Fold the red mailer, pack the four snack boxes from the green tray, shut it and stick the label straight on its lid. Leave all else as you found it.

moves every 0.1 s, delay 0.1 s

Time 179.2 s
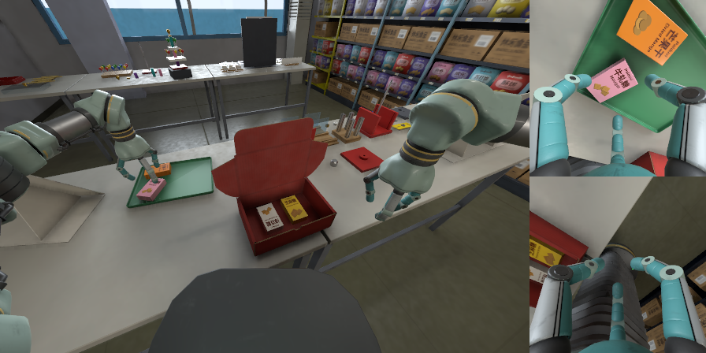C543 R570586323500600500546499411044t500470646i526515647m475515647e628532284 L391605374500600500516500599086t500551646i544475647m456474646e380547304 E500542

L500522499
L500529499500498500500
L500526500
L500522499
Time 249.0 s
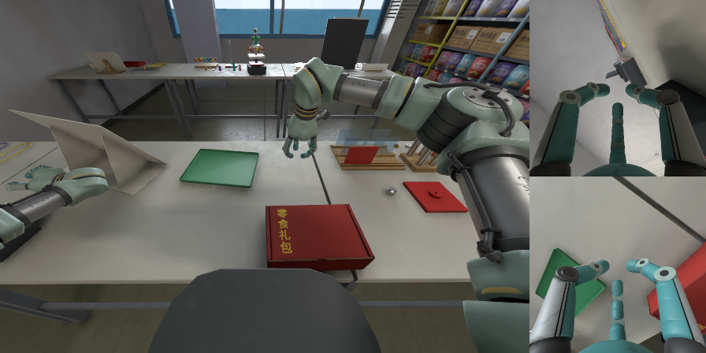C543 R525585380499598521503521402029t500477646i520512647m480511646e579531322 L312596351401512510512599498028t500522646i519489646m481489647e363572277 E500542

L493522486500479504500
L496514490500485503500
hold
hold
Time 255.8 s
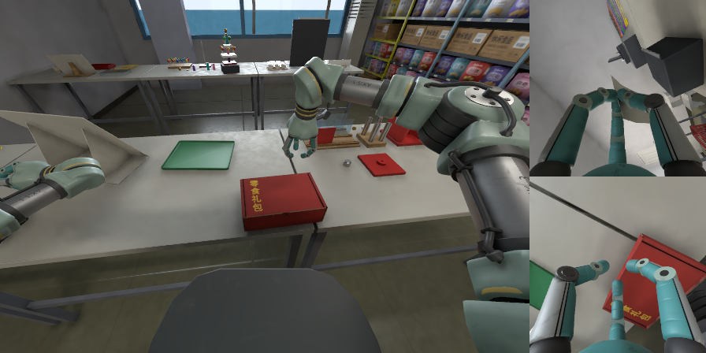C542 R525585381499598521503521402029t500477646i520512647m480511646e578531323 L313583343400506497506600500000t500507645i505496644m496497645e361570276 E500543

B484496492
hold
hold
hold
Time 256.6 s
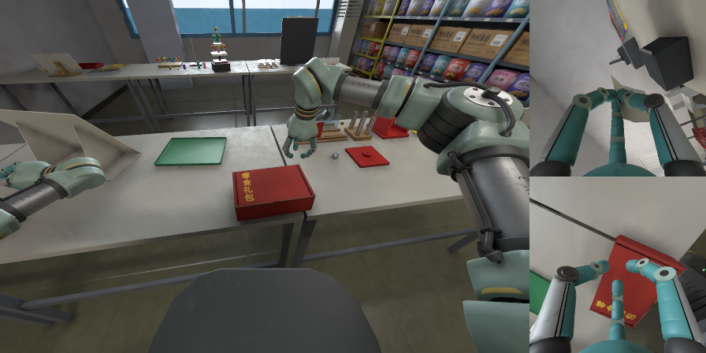C543 R525585380499598521503521402029t500477646i520512647m480511646e579531322 L314584343400507497507600500000t500507645i505496644m496497645e362570275 E500542

L501499500
hold
hold
hold
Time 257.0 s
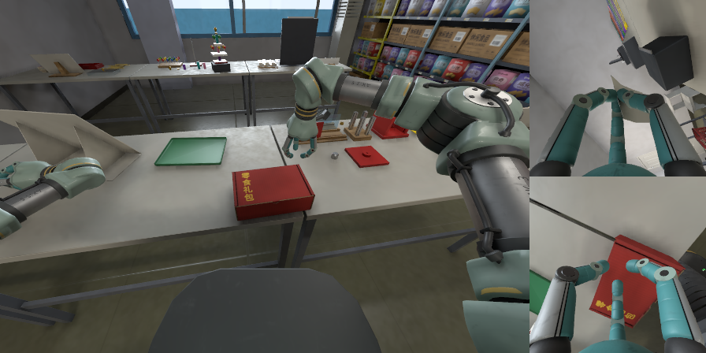C543 R525586380500598520503520402029t500477646i520512647m480511646e579531322 L314584343400507497507600500000t500507645i505496644m496497645e362570275 E500542

L512496511500508499500t500474481i471518472m531519469
L523496525500516498500t500479486i476515480m526515477
L533495535500522497500t500483489i481512485m521513483
L536495536500522497500t500486492i484510489m518511487
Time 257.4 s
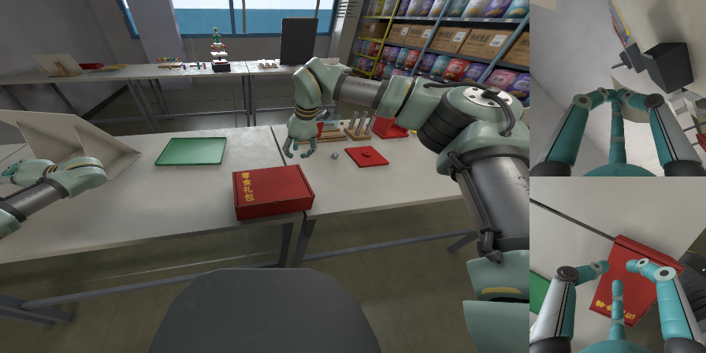C543 R525585380499598521503521402029t500477646i520512647m480511646e579531322 L317583347400508505508600499000t500507645i505496644m496497645e362569275 E500542

L539495535499523497500t500488493i486509491m516510489
L541495534499523497500t500489494i488508492m514509490
L544495532499523497500t500490494i489507492m513508491e501493505
L546495531500523497500t500490495i490506493m512507492
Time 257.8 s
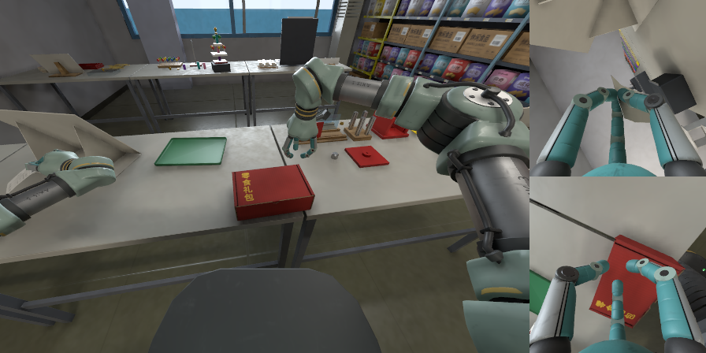C543 R525585380499598521503521402029t500477646i520512647m480511646e579531322 L330582361406512533511599496000t500508646i506496645m495497646e362568276 E500542

L549496530500523497500t500491495i491506494m511507493
L551496529500522496500
L554496526499522496500m510506493
L555497523500522497500t500491496i491505495e505498510
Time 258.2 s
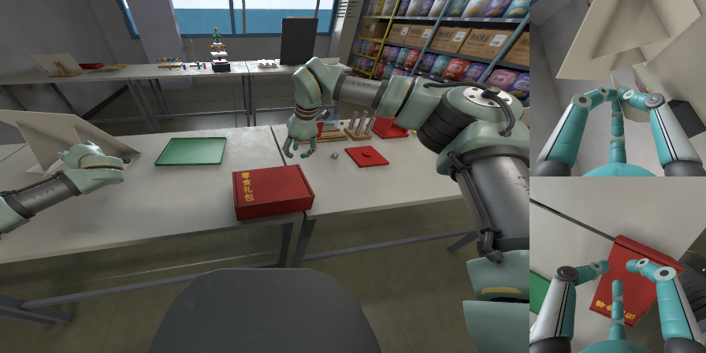C543 R525585380499598521503521402029t500477646i520512647m480511646e579531322 L348582374420516558513599492000t500508646i506496645m495497646e362566277 E500542

L556497520500521497500i492505495e504497509
L557498519500521497500t500492496m510506494
L558497517499521497500
L558498515499521497500
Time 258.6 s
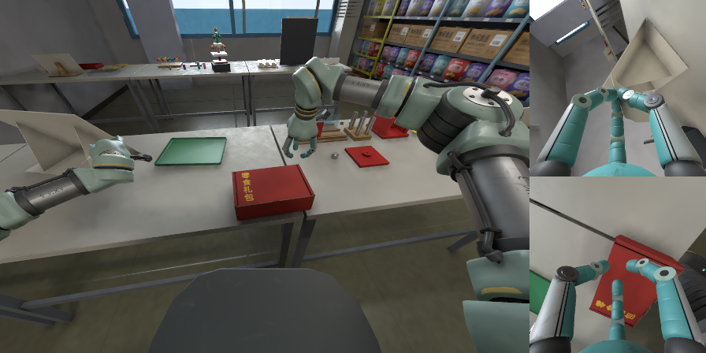C543 R525585380499598521503521402029t500477646i520512647m480511646e579531322 L368581383439519577515598488000t500508646i506495645m495496646e363565280 E500542

L558498512500520497500e507499512
L559498509500520497500
L560498507500520497500
L560499505500520497500
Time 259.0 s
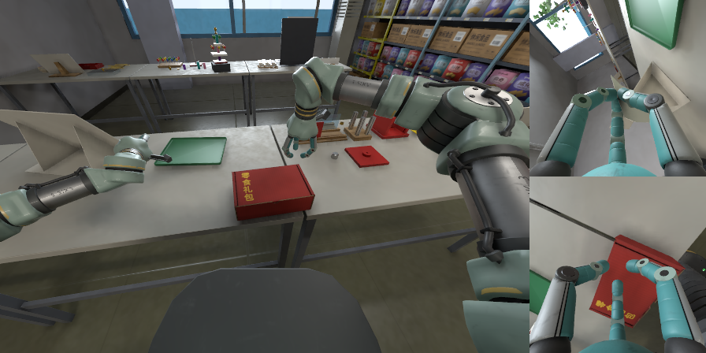C543 R525585380499598521503521402029t500477646i520512647m480511646e579531322 L390581388461521589515597483000t500508646i506495645m495496646e365565284 E500542

L560499502500519497500
L560500500500519498500e509502513
L561500498499519498500e509499514
L560500497499519497500e510500514
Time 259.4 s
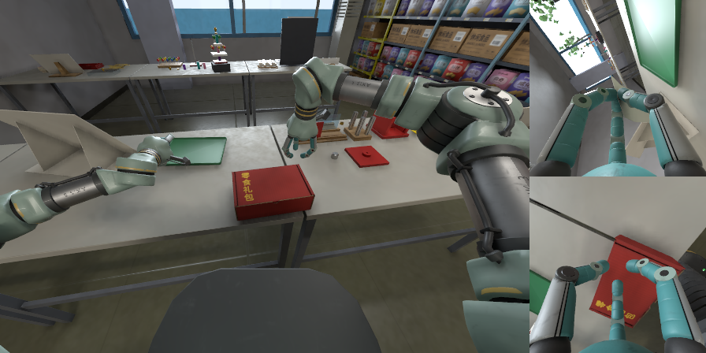C543 R525585380499598521503521402029t500477646i520512647m480511646e579531322 L412581390484523596514597479000t500508646i506495645m495496646e368567288 E500542

L560499494500519497500e509501513
L559500492500519497500
L560500489500519497500
L559500488500519497500
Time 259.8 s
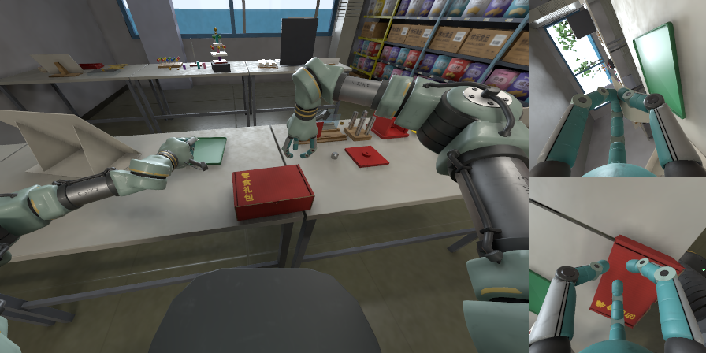C543 R524585380499598521503521402029t500477646i520512647m480511646e579531322 L435582389508523597512596476000t500508646i506495645m495496646e371567292 E500542

L559500485500519497500e512502514
L558500483500519498500
L557500481499519498500
L557500479499520497500
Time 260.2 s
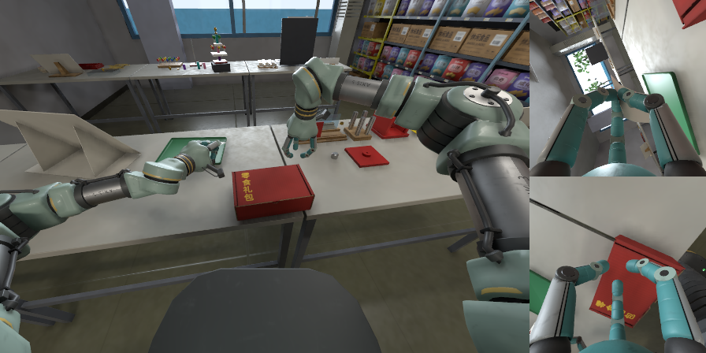C543 R524585380499598521503521402029t500477646i520512647m480511646e579531322 L457583384531523592509596473000t500508646i506495645m495496646e376568297 E500542

L556500477500520497500
L555500475500519497500e515504514
L554501473500519497500e516501515
L552500472499519497500e515501514
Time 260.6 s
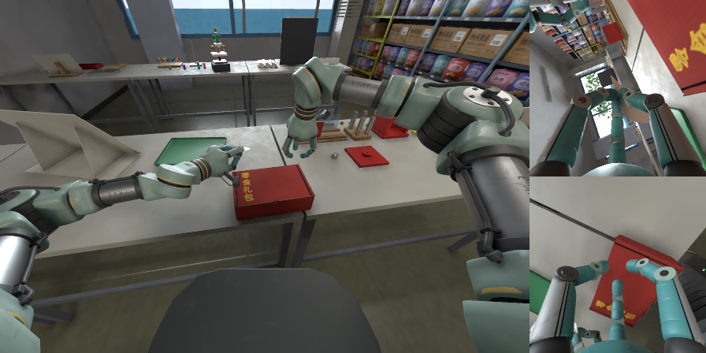C543 R524585380499598521503521402029t500477646i520512647m480511646e579531322 L478583376554522582505595471000t500508646i506495645m495496646e381570302 E500542

L545500473500517498500e515504512
L538499476500515498500e512503510
L531500478500512498500
L528499480500511498500
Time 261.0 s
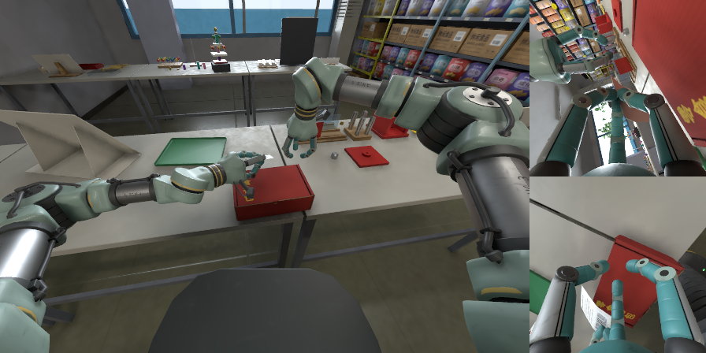C543 R524585380499598521503521402029t500477646i520512647m480511646e578531322 L495584366570520568502595470000t500508646i506495645m495496646e386571306 E500542

L526499481500511499500
R499499499 L524500482499510499500
R490503499500497500500 L516506489496507499500
R479508499500494500500 L507513495494503498500
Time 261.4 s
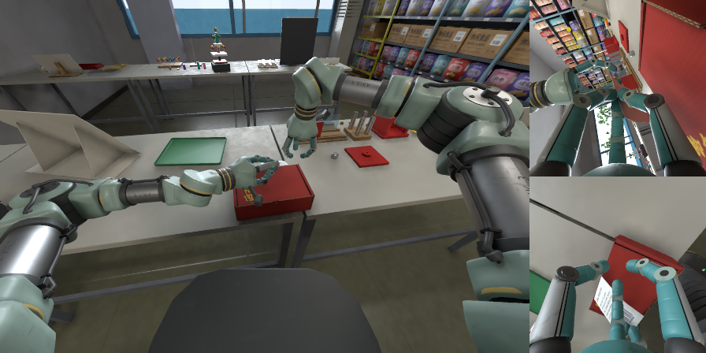C543 R524585380499598521503521402029t500477646i520512647m480511646e578531322 L505584359579519558500595469000t500508646i506495645m495496646e390571309 E500542

R471511500500491500500 L502516498494501498500
R469512500501491500500 L500515496495500499500
R471513498501492500500 L501513494
R473514495500494501500 L502512492498500500500
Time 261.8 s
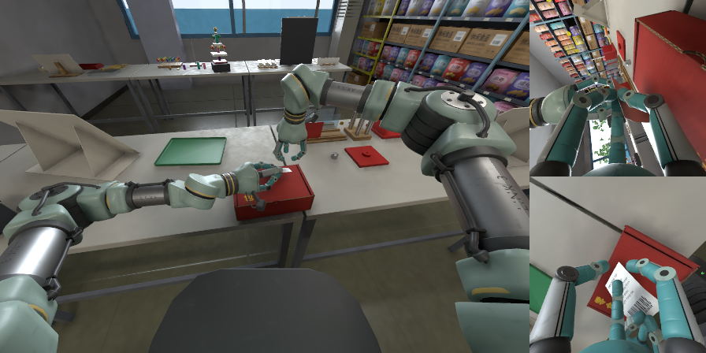C543 R516589380498598520512520403029t500477646i520512647m480511646e572533324 L507589358581521554501593462000t500508646i506495645m495496646e391574309 E500542

R476517493500496501500 L502513492498500500500
R478517491 L502512493498500500500
R486513492 L501509495
hold
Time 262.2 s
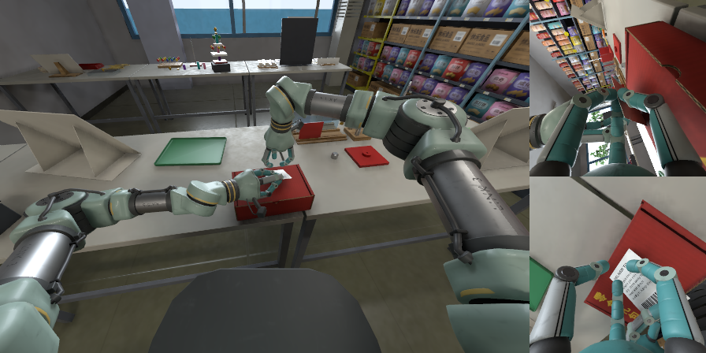C543 R506595379496598520517521404029t500477646i520512647m480511646e566537326 L507594355581523553501592460000t500508646i506495645m495496646e391578308 E500542

hold
L501498499500500500500
hold
hold
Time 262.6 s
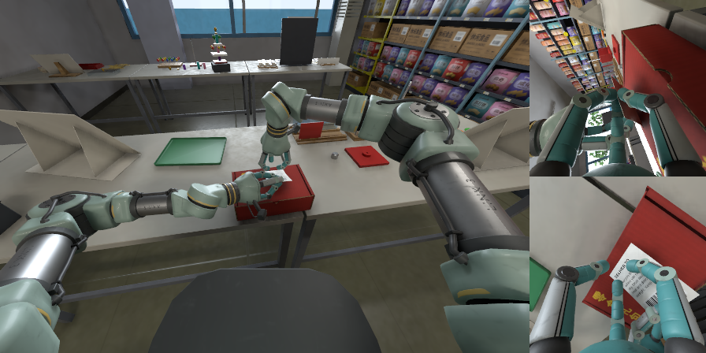C543 R504597378496598520517521404029t500477646i520512647m480511646e566538327 L508596355581523553501591459000t500508646i506495645m495496646e391579308 E500542

L500499499
L500500499
L499500500
hold
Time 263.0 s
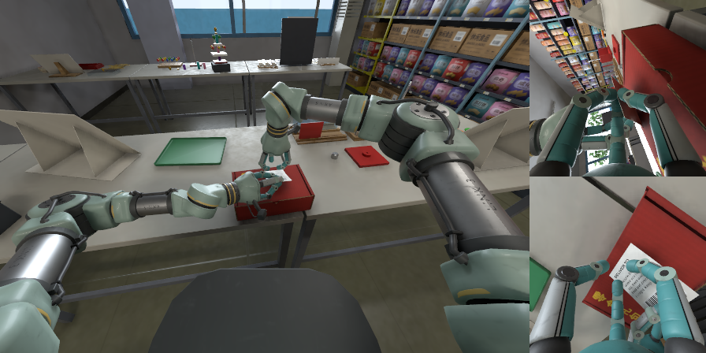C543 R504597378496598520517521404029t500477646i520512647m480511646e566538327 L507596355581523553501591459000t500508646i506495645m495496646e391579308 E500542

hold
hold
R501505499 L501499499i493505495m509506494
R502510498 L501499500t500493496i494505496m508505495
R502512498 L501499500500499500500t500494497i494504497
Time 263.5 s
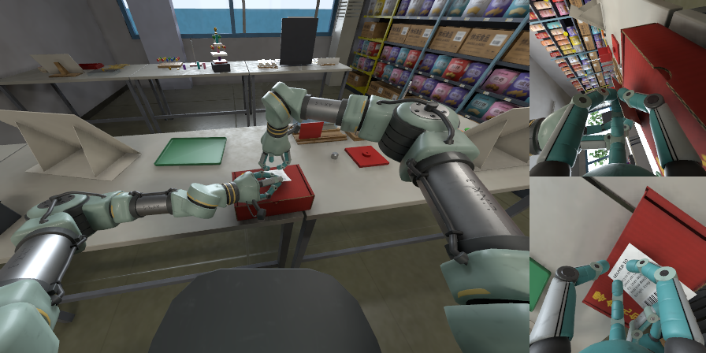C543 R504597378496598520517521404029t500477646i520512647m480511646e566538327 L507596355581523553501591459000t500508646i506495645m495496646e391579308 E500542

R502509499 Li495504497m507505496
R501507499
R501507499 Lt500496498i496503498m505503497
R500505499 L501498499t500499499i499501499m502501499
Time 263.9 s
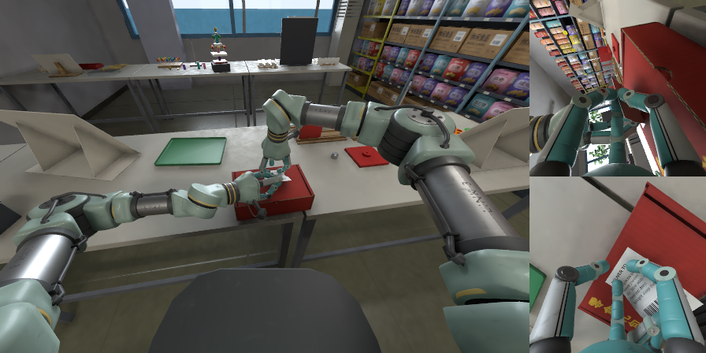C543 R505602378496598520517521404029t500477646i520512647m480511646e566541327 L507596355581523554501591459000t500508646i507495645m495496646e391580308 E500542

R500505499 L501497499t500501500i501500500m499500500
R500506499 Lt500502500i502499500m498499500
R500507499m500501501 L501497500t500503500i503498500m497498500
R500508499 L501497499t500504500i504498500m497497500
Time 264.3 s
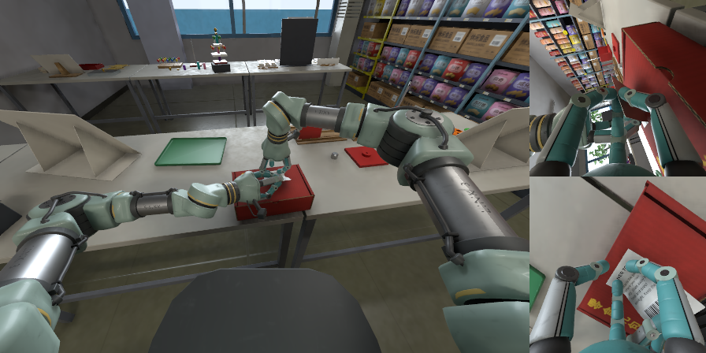C543 R505602378496598521517521404029t500477646i519511646m480511646e566541328 L507595356581523554501591459003t500511647i508495646m493496646e391580308 E500542

R500509499 Lt500509499i507496500m491495500e500495502
R500510500 L501497499t500508499i506497501
R500511500 Lt500506499
Ri500502502m499502502 L500497500
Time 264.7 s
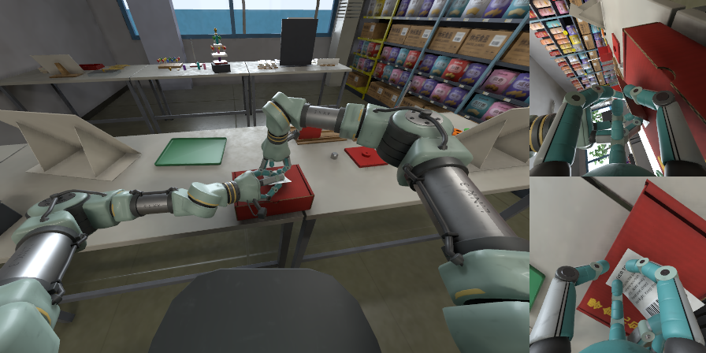C542 R505603378496598521517521404028t500477646i520510646m481510646e566542328 L507595356581523554501591459019t500520647i514491646m487492646e391578309 E500542

Ri500503502
Rm499503502 Lt500499499
Lt500498499
Lt500497499
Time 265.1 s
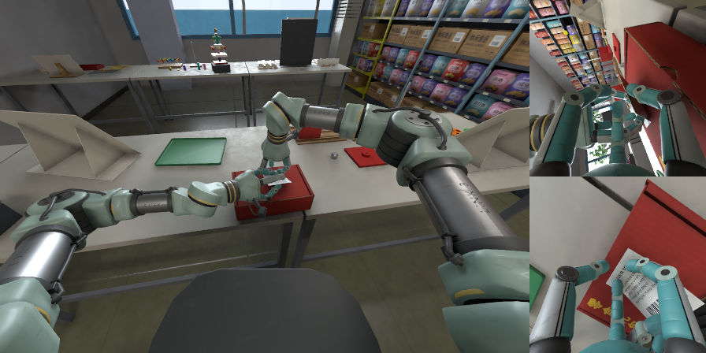C542 R505603378496598520517521404029t500477646i520510646m481510646e566542328 L507595356581523554501591459024t500523646i516491646m484491646e391578309 E500542

Ri500503503m498503503 Lt500496500
Ri500504503m498504503 L500499498t500496500
L500499495t500497500
L501499494
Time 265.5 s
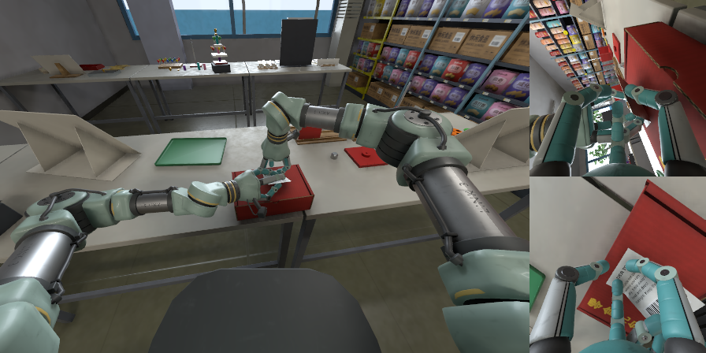C542 R505602378496598521517521404029t500477646i520511646m481511646e566542328 L507595356581523554501591460022t500520646i516491646m484491646e391578309 E500542

L502498493t500497499
L502497492
R501512499m497504502 L502497490t500496499
L501497488
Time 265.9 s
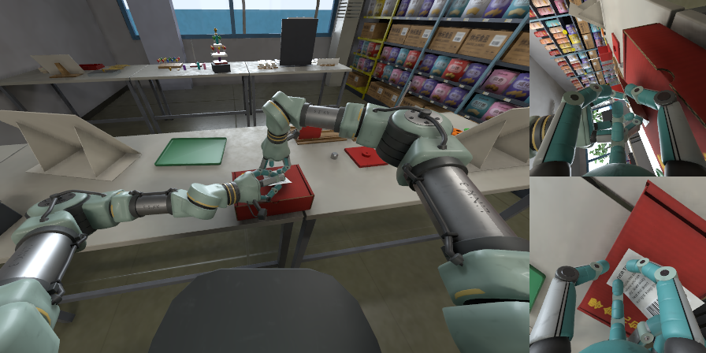C543 R505602378496598520517521404029t500477646i520511646m481511647e566541328 L507595355580523555501592460023t500521647i516491646m484491646e391579309 E500542

L500496485t500495498
L499496483t500494497
L497496483t500494497
Rm496500502 L494496484499500499500t500494497
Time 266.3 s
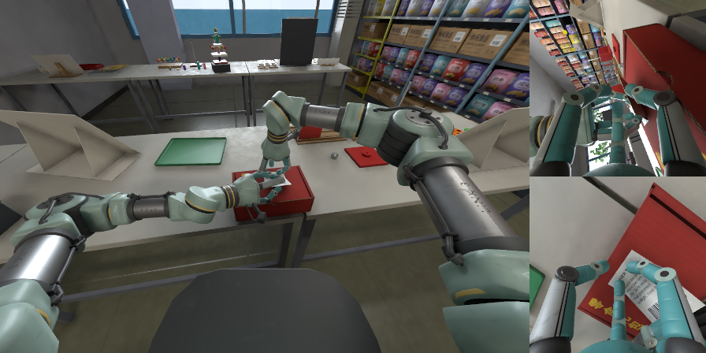C543 R505602378496598520517520404030t500477646i518514646m482515646e566541328 L507595352580523555501592460023t500521648i516491646m484491646e390580307 E500542

Ri504500503m496499502 L489495487499498500500t500497498
Rm495498502 L481494491500495500500t500502501
R501511502i505500503 L475492493500492500500t500503501
R501507502i506500503m495497503 L467490499500490500500t500503501e479495483
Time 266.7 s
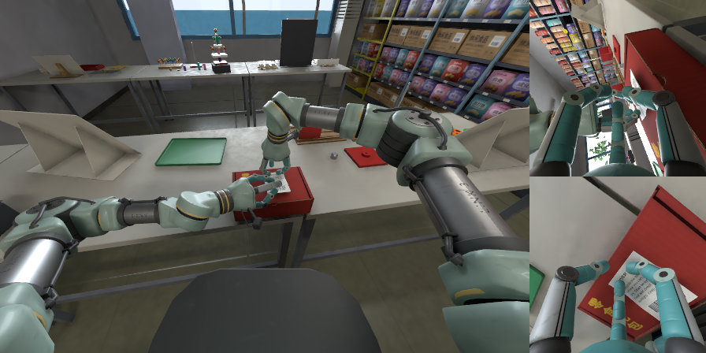C542 R505602378496598520517520404029t500477646i517513646m481514646e566542329 L503593347579523556502591460020t500516645i516491646m484491646e387580305 E500542

R501502501i507500503 L462489505500488500500e477491482
R501498499m495497502 L458488509500488500500e474488479
R502494496i508499502m495497502 L458488510500488500500e476489478
R503492487 L458488509500487500500e477489478
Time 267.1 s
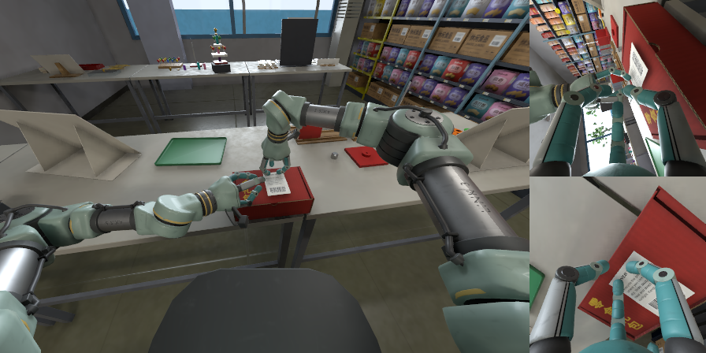C543 R505602378496598520517520404029t500477646i518512647m480512648e566541328 L489589348571523567508591460021t500519646i516491646m484491646e379578298 E500543

R505491480m499500500 L459487509500487500500
R505495475i498500499m503501498 L458487509500486500500
R505500476i496500498 L459488510500486500500
R503506483 L459489511500486500500
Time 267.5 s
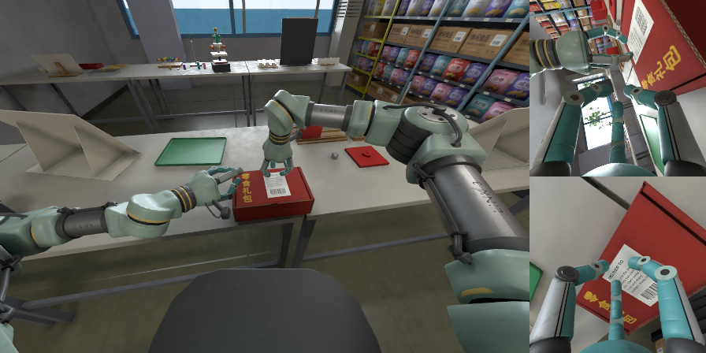C543 R506600372496598521517521404033t500477646i524512649m478510648e571539326 L473586352559523577514591462022t500519646i516491646m484491646e371574289 E500542

R502509492m501501499 L459490512501486500500
R501510498 L458489513501486500500e487489483
R501508499 L461490511500486500500e489489486
R501501499 L473492507500490500500
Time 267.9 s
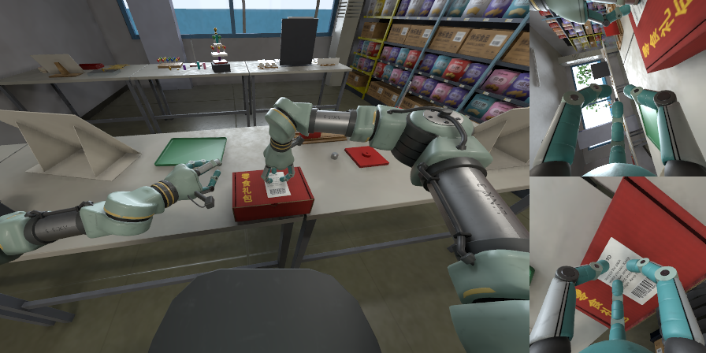C543 R507602368496598521517521404030t500477646i520511646m480511646e573541326 L458582357545523586521591465022t500519646i516491646m484491646e365570282 E500542

R501495498i500501501 L488496503
R502491492m500501501
R504489483
R506492475
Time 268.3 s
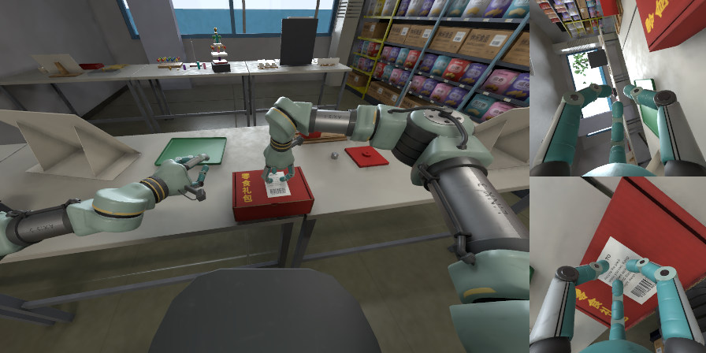C543 R507602367496598520517521404030t500477646i520511647m480512646e573540326 L450580359537523590524591467022t500519646i516491646m484491646e363568279 E500542

R506497473
R504504479
R503508487
R502511494
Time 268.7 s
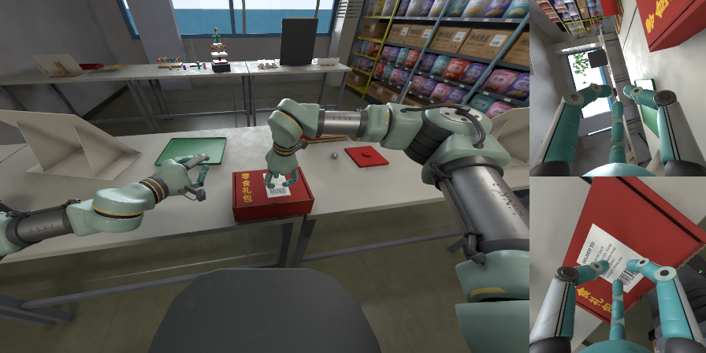C543 R508600359496598521517521404030t500477646i520512647m480512647e577539325 L450580359537523590524591467022t500519646i516491646m484491646e363568279 E500542

R501509497
R501498499
R502488499
R508477499
